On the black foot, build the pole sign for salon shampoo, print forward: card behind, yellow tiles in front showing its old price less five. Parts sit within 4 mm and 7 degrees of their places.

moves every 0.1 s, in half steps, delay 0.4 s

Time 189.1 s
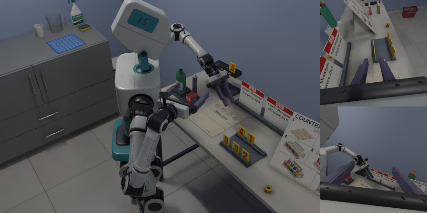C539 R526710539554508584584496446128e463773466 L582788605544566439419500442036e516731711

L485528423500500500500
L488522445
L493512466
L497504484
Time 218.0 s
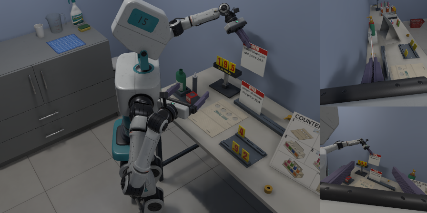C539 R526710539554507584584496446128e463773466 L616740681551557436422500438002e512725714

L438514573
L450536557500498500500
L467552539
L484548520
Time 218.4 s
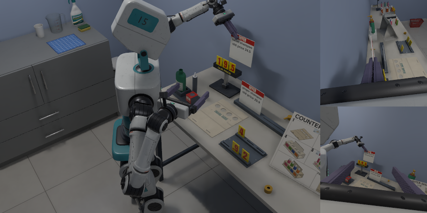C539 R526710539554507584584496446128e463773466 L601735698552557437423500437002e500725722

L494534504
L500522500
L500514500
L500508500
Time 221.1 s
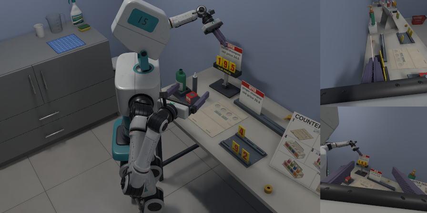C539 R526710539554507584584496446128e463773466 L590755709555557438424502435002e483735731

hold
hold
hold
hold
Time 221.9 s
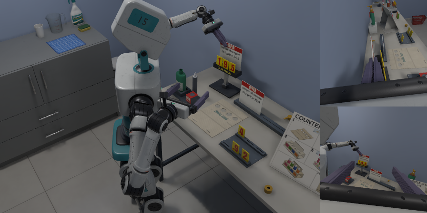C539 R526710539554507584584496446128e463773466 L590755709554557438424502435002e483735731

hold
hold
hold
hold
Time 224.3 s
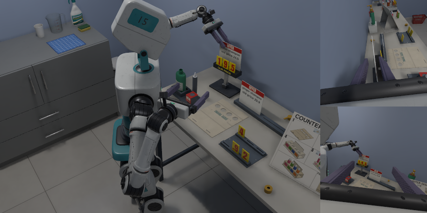C539 R526710539554507584584496446128e463773466 L590755709554558439424502435036e483735730

L476452483
L452468468
L429484454
L418492445
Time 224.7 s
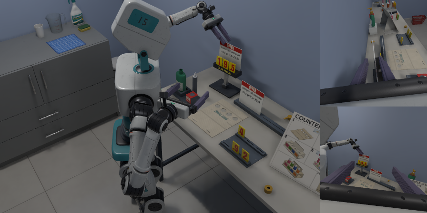C539 R526710539554507584584496446128e463773466 L590748709554558439424502435036e484732730

L416494443
L422498445498502499500
L434498453
L453500466
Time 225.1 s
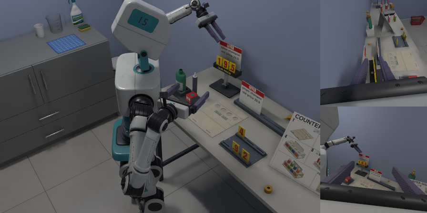C539 R526710539554507584584496446128e463773466 L578741701555558439425503434036e475733732

L471500479
L486500491
hold
hold
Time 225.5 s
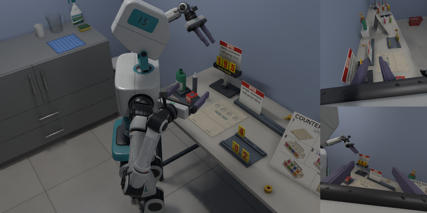C539 R526710539554507584584496446128e463773466 L562740690555557439425503434036e460738733

hold
L501500498
hold
hold
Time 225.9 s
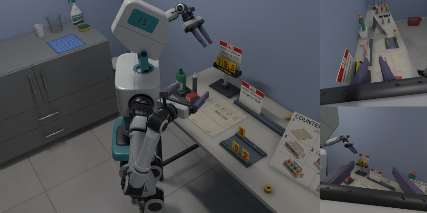C539 R526710539554507584584496446128e463773466 L559740688555557439424503435036e457739733

hold
hold
hold
hold
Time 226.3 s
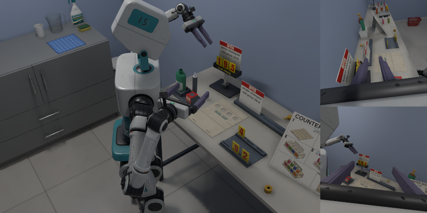C539 R526710539554507584584496446128e463773466 L559740688555557439424502435036e457739733

hold
hold
hold
hold
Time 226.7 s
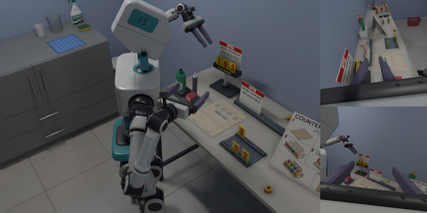C539 R526710539554507584584496446128e463773466 L559740688555557438424502435036e457739733

done
